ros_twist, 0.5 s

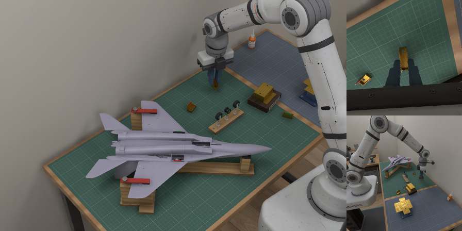R 610 9 50, -2 -1 -100, -21 -98 1, 14. Camera -315 817 1131, 57 -40 -72, -57 -82 0

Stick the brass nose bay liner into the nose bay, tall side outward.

twist: {linear: {x: -0.145, y: 0.146, z: 0.115}, angular: {x: 0.01, y: 0.07, z: 0.58}}
gripper: {position: 0.000}
